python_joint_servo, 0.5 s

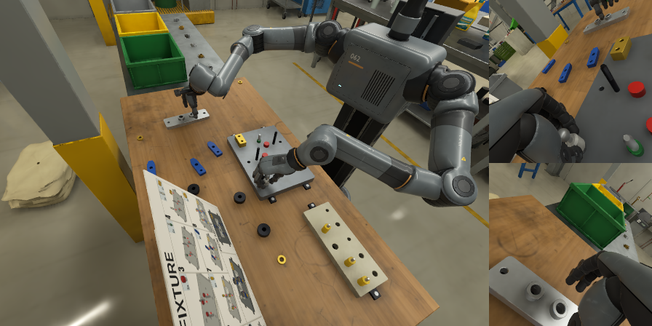R joints 50 68 -55 93 53 -108 130, 583 -444 55, 1 0 -100, -17 -98 0, 68, tips 17 4 124, 27 89 125, 6 89 125, -16 89 121. L joints 48 44 -51 111 54 -64 18, 574 15 54, 2 -1 -100, -66 75 -2, 12, tips 16 -33 123, 25 -63 124, 6 -61 124, -14 -58 121. Torso joints 604. Base. Camera 928 263 626, -45 -46 -76, -77 63 7
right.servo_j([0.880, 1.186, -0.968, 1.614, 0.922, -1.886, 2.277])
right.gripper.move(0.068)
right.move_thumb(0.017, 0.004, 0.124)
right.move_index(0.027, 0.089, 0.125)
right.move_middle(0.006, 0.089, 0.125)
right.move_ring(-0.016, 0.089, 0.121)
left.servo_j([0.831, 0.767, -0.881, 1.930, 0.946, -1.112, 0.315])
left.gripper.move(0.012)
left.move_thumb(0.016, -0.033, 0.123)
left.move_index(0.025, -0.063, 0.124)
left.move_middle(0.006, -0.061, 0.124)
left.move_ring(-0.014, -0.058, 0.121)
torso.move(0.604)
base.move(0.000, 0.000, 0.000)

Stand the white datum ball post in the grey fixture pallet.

right.servo_j([0.884, 1.180, -0.972, 1.602, 0.920, -1.884, 2.271])
left.servo_j([0.813, 0.755, -0.900, 1.905, 0.927, -1.086, 0.304])
left.gripper.move(0.000)
left.move_thumb(0.022, -0.060, 0.112)
left.move_index(0.024, -0.046, 0.117)
left.move_middle(0.006, -0.051, 0.120)
